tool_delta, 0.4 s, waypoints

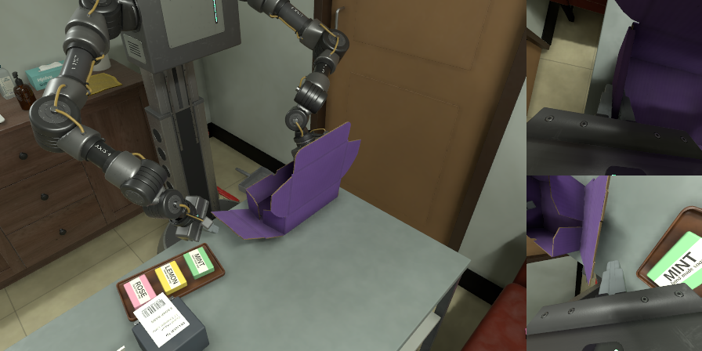R -177 770 764, 43 82 38, -22 51 -83, 0. L 146 790 1008, 32 88 -35, -74 0 -67, 9. Base. Camera 1609, -3 61 79, 100 5 0

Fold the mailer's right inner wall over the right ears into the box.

R543431498500500530500 L499499504500500500497
